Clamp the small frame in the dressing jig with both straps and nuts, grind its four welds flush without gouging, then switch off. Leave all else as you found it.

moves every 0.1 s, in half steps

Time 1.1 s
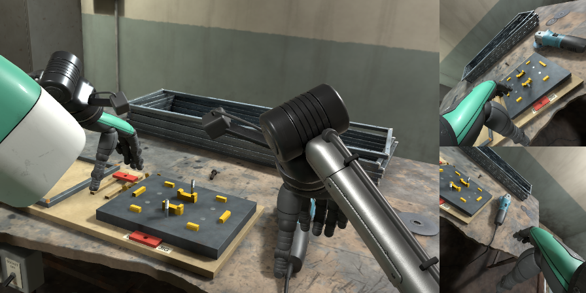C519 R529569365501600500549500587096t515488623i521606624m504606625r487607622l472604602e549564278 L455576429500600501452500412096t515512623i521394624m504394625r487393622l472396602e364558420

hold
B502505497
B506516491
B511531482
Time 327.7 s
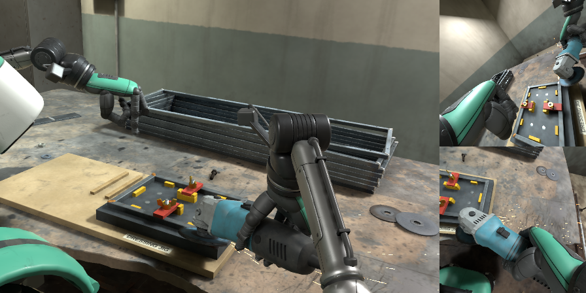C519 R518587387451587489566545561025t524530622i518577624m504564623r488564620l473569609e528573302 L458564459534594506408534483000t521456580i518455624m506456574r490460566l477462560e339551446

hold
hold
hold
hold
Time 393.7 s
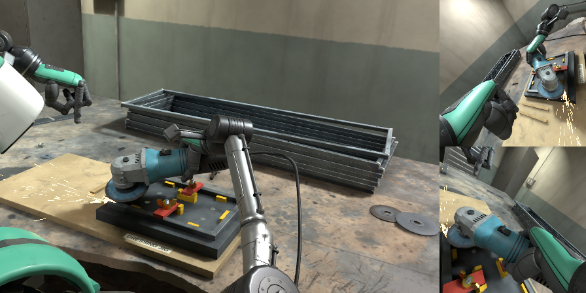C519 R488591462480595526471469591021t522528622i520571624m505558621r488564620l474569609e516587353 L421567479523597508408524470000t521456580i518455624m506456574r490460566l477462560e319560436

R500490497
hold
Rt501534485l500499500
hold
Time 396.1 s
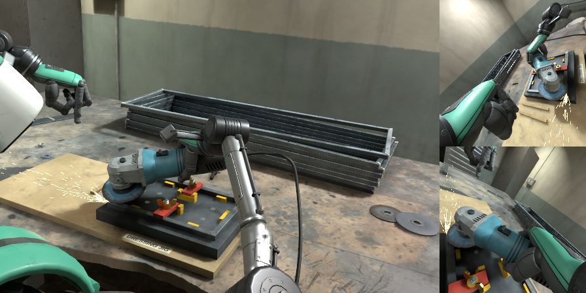C519 R487591461480595526471469591020t523529622i520571624m505558621r488564620l474569609e516586352 L421567479523597508408524470000t521456580i518455624m506456574r490460566l477462560e319560435

hold
hold
hold
hold
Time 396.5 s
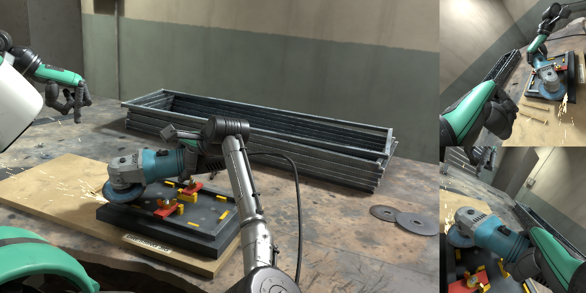C519 R487591461481595526471469591020t523529622i520571624m505558621r488564620l474569609e516586352 L421567479523597508408524470000t521456580i518455624m506456574r490460566l477462560e319560435

hold
R500490497
R502490499
R503490500
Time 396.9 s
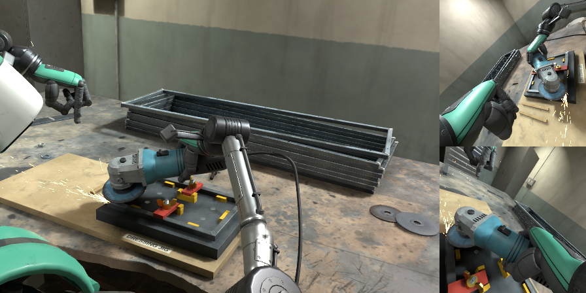C519 R487591461481595526471469591020t523529622i520571624m505558621r488564620l474569609e516586352 L421567479523597508408524470000t521456580i518455624m506456574r490460566l477462560e319560435

R503490500
R504490499
R504490499
R503490500
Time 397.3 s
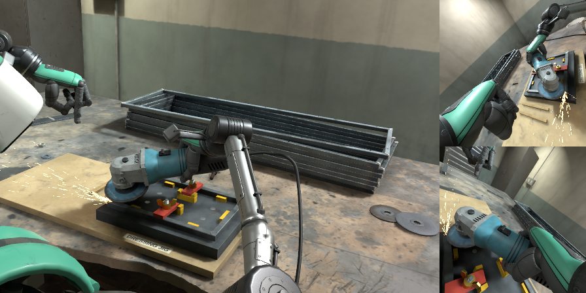C519 R488591461480595526471469591020t523529622i520571624m505558621r488564620l474569609e516586352 L421567479523597508408524470000t521456580i518455624m506456574r490460566l477462560e319560435

hold
R500490500
R500490497
hold
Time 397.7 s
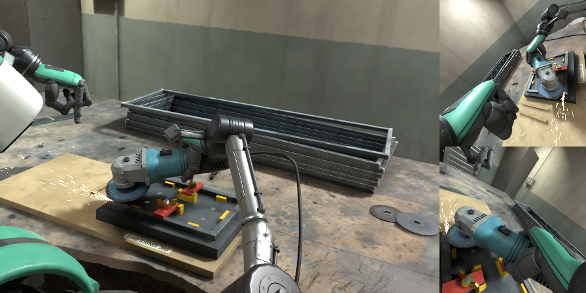C519 R488591462480595526471469591020t523529621i520571624m505558621r488564620l474569609e516586353 L421567479523597508408524470000t521456580i518455624m506456574r490460566l477462560e319560435

hold
hold
Rt499534486l501498500
hold
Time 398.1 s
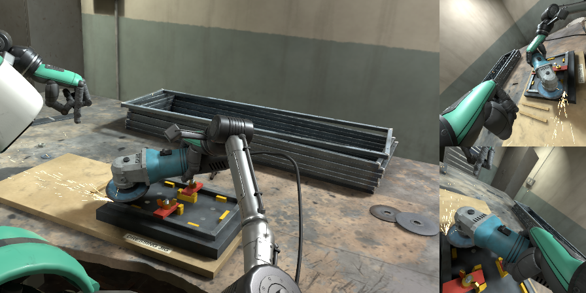C519 R488591462480595526471469591020t523529622i520571624m505558621r488564620l474569609e516586352 L421567479523597508408524470000t521456580i518455624m506456574r490460566l477462560e319560435

hold
hold
hold
hold
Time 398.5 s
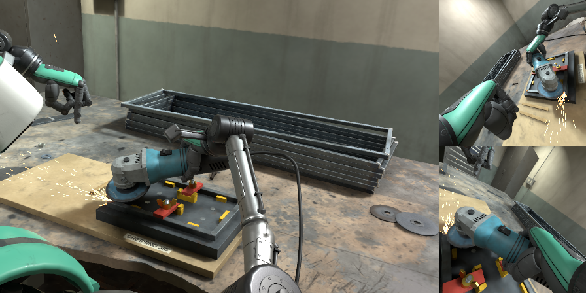C519 R488591462480595526471469591020t523529622i520570624m505558621r488564620l474569609e516586352 L421567479523597508408524470000t521456580i518455624m506456574r490460566l477462560e319560435

hold
R497490497
R496490495
R495490494
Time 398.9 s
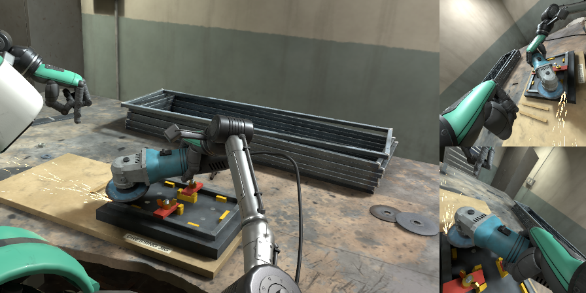C519 R488591461480595526471469591020t523529622i520570624m505558621r488564620l474569609e516586352 L421567479523597508408524470000t521456580i518455624m506456574r490460566l477462560e319560435

R495490494
R495490494500500500500
R492490494
hold
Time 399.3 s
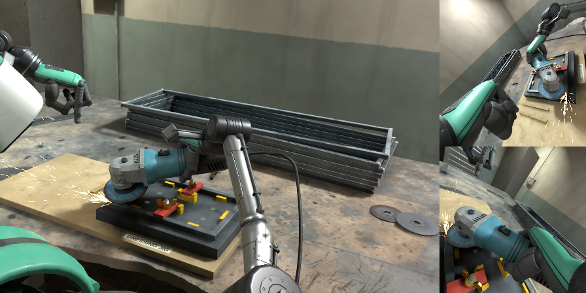C519 R487591461481595525471470591020t523529622i520570624m505558621r488564620l474569609e516586352 L421567479523597508408524470000t521456580i518455624m506456574r490460566l477462560e319560435

R496490495i500480495m499500500l500499500
R500490497
R502490499501500504500
R502488499500500506500
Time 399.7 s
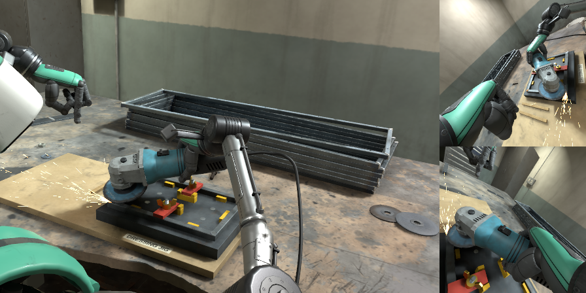C519 R487591461480595525471470591020t522529622i519571624m504558621r488564620l474569609e516586352 L421567479523597508408524470000t521456580i518455624m506456574r490460566l477462560e319560435

R499488498501500507500
R496484498499500508500
R496480498498500510500
R497474497499498508500
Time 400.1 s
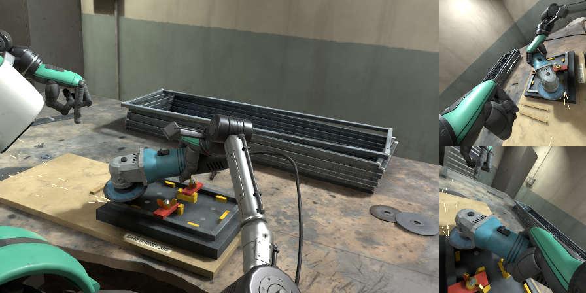C519 R487590461477594524472470591021t521528622i519571624m503558621r488564620l474569609e516586353 L421567479523597508408524470000t521456580i518455624m506456574r490460566l477462560e319560435

R500470494499498508500
R508464491t502535485l499499500
R515462490501500507500
R519462489
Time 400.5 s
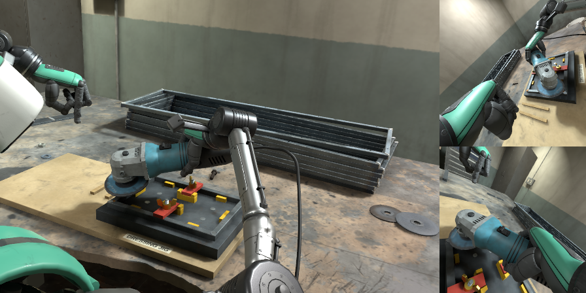C519 R488586460475594524472470591021t521528622i519571624m503558621r488564620l473569609e516585353 L421567479523597508408524470000t521456580i518455624m506456574r490460566l477462560e319560435

R518462487
R512470490
R505480493498500507500
R499488496
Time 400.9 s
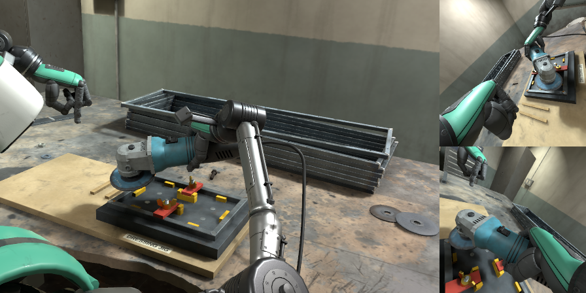C519 R491583459475594524473470591021t521528622i519571624m503558621r488564620l473569609e517583353 L421567479523597508408524470000t521456580i518455624m506456574r490460566l477462560e319560435

Rl499498500
R496486495501498507500
hold
R499486496499498508500
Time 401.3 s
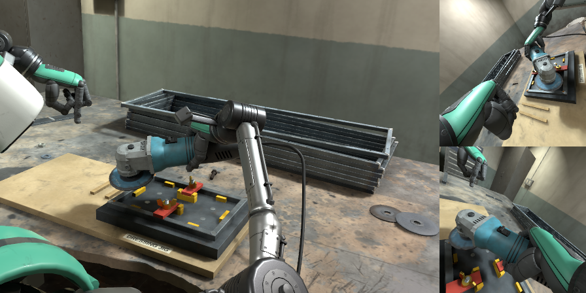C519 R491583459474594524473469591021t521528622i519571624m503558621r488564620l472569609e517583353 L421567479523597508408524470000t521456580i518455624m506456574r490460566l477462560e319560435

hold
hold
hold
hold
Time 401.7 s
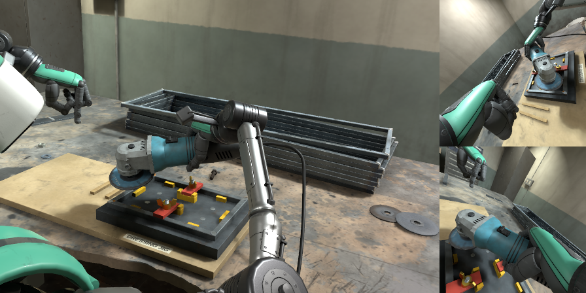C519 R491583459473594523473469591021t521528622i519571624m503558621r488564620l472569609e516583353 L421567479523597508408524470000t521456580i518455624m506456574r490460566l477462560e319560435

R498486494
hold
hold
hold
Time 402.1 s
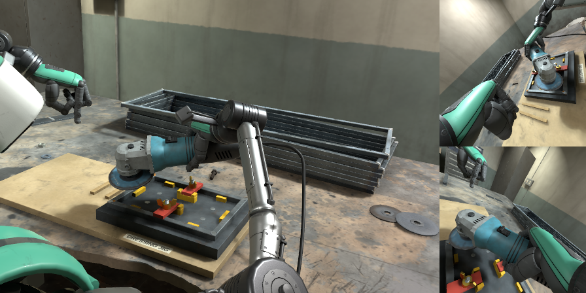C519 R490583459474594523473469591021t521528622i519571624m503558621r488564620l472569609e516583353 L421567479523597508408524470000t521456580i518455624m506456574r490460566l477462560e319560435

hold
hold
hold
hold
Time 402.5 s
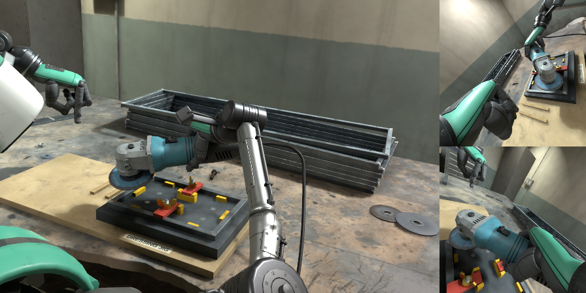C519 R491583459474594523473469591021t521528622i519571624m503558621r488564620l472569609e516583353 L421567479523597508408524470000t521456580i518455624m506456574r490460566l477462560e319560435

hold
hold
hold
hold
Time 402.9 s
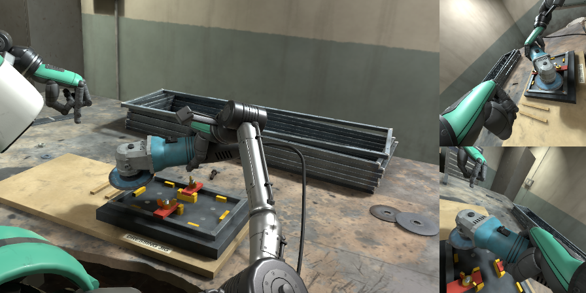C519 R491583459474594523473469591021t521528622i519571624m503558621r488564620l472569609e516583353 L421567479523597508408524470000t521456580i518455624m506456574r490460566l477462560e319560435

hold
hold
hold
hold
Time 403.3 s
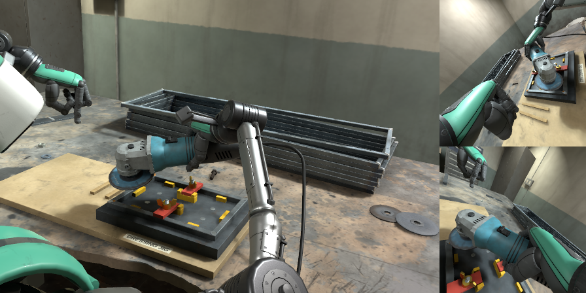C519 R491583459474594523473469591021t521528622i519571624m503558621r488564620l472569609e516583353 L421567479523597508408524470000t521456580i518455624m506456574r490460566l477462560e319560435

hold
hold
Rt503535485m501500501
hold
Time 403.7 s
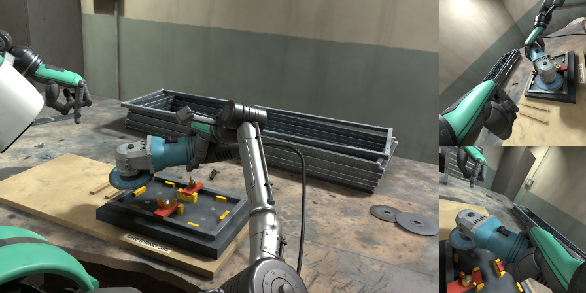C519 R491583459474594523473469591021t521528622i519571624m504558622r488564620l472569609e516583353 L421567479523597508408524470000t521456580i518455624m506456574r490460566l477462560e319560435

hold
hold
Rm500499499
hold
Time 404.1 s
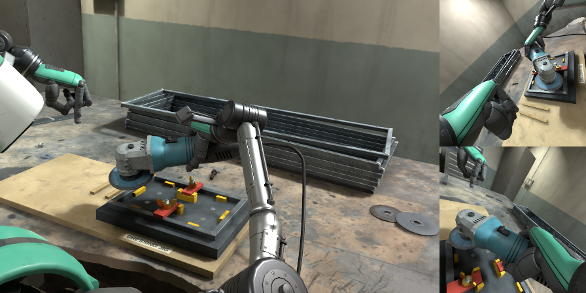C519 R491583459474594523473469591022t522528622i519571624m504559622r488564620l472569609e516583353 L421567479523597508408524470000t521456580i518455624m506456574r490460566l477462560e319560435

hold
hold
hold
hold
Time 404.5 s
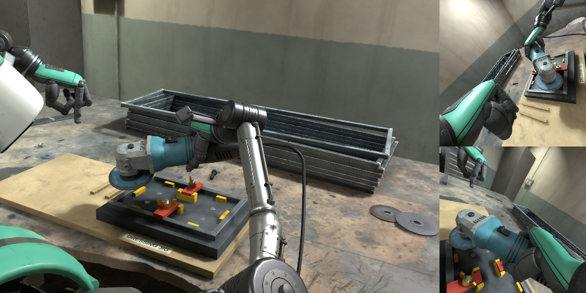C519 R490583459474594523473469591022t522528622i519571624m504559622r488564620l472569609e516583353 L421567479523597508408524470000t521456580i518455624m506456574r490460566l477462560e319560435

hold
hold
hold
hold
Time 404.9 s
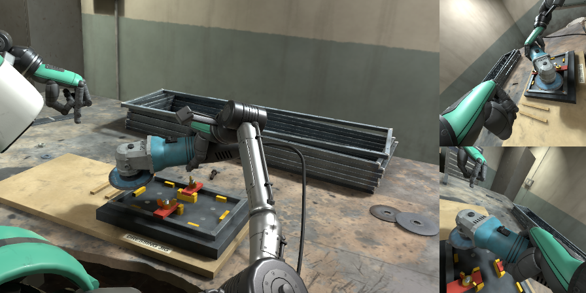C519 R490583459474594523473469591022t522528622i519571624m504559622r488564620l472569609e516583353 L421567479523597508408524470000t521456580i518455624m506456574r490460566l477462560e319560435

hold
hold
hold
Rt503535484l501499500
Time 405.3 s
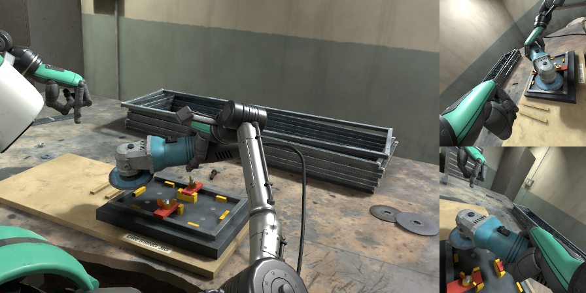C519 R490583459474594523473469591022t522528622i519571624m504559622r488564620l472569609e516583353 L421567479523597508408524470000t521456580i518455624m506456574r490460566l477462560e319560435

hold
hold
hold
hold
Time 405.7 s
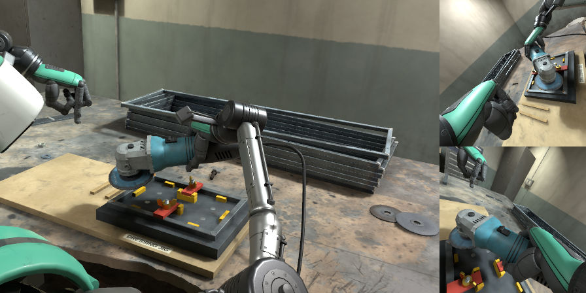C519 R491583459474594523473469591021t522528622i519571624m504559622r488564620l473569609e516583353 L421567479523597508408524470000t521456580i518455624m506456574r490460566l477462560e319560435

hold
hold
hold
hold
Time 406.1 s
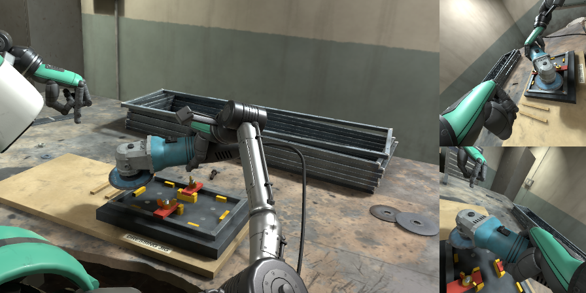C519 R491583459474594523473469591021t522528622i519571624m504559622r488564620l473569609e516583353 L421567479523597508408524470000t521456580i518455624m506456574r490460566l477462560e319560435

hold
R486496499
R473506505502502506500
R468512506
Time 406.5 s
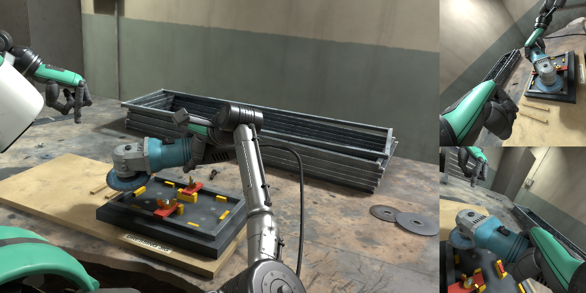C519 R488585460474593524473469591021t522528622i519571624m504559622r488564620l473569609e516585353 L421567479523597508408524470000t521456580i518455624m506456574r490460566l477462560e319560435

R477508504504500505500
R487504500
R496502498500500506500
R499498496
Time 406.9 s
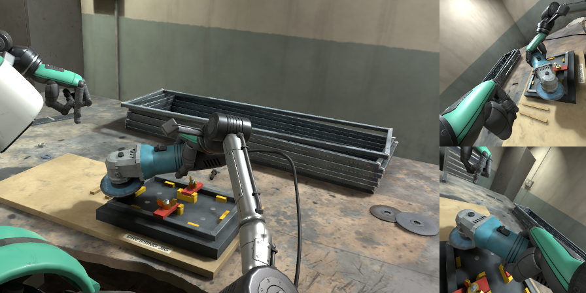C519 R485589461475593526473468591021t522528622i519571624m504559622r488564620l473569609e515587353 L421567479523597508408524470000t521456580i518455624m506456574r490460566l477462560e319560435

R499494496
R499492496
R499492496501500504500
R500490494501500502500
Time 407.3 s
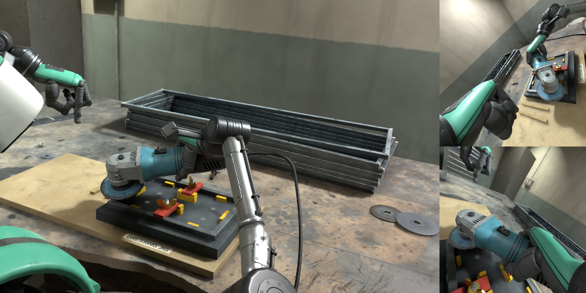C519 R485590461475593526473468591021t522528622i519571624m504559622r488564620l473569609e515588353 L421567479523597508408524470000t521456580i518455624m506456574r490460566l477462560e319560435

R500490494501500502500
R502486496501500502500
R502488496503500500500m500498499l499498500
R502488496502498499500
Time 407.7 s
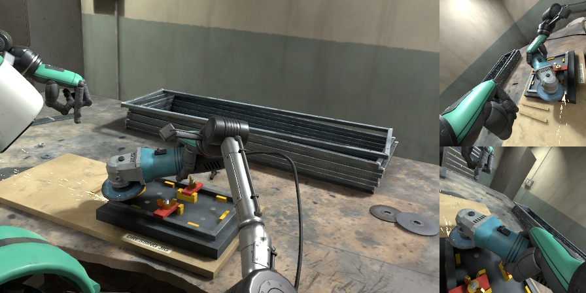C519 R485590461478594527473467590021t523529622i519571624m504558622r488564620l473569609e516588352 L421567479523597508408524470000t521456580i518455624m506456574r490460566l477462560e319560435

R500490494502498499500
R500490494502500499500
hold
hold
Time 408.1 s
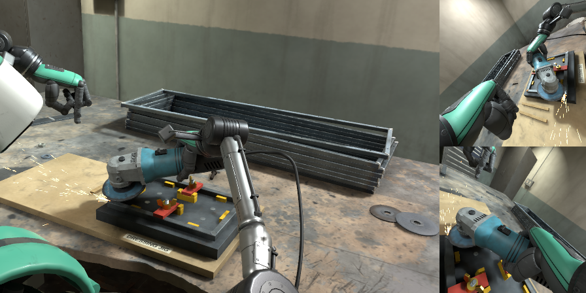C519 R486590461480594528472468590020t523529621i519571624m504558621r488564620l472568609e516587352 L421567479523597508408524470000t521456580i518455624m506456574r490460566l477462560e319560435

R500492497
hold
R500490497t501534486l501500500
hold
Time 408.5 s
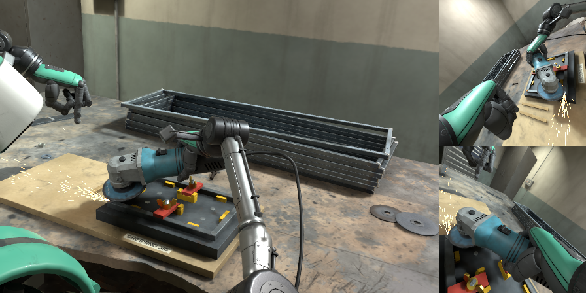C519 R486591461480594527472468590020t524529621i519571624m504558621r488564620l472568609e516588352 L421567479523597508408524470000t521456580i518455624m506456574r490460566l477462560e319560435

hold
hold
Rt500534485l501498500
hold
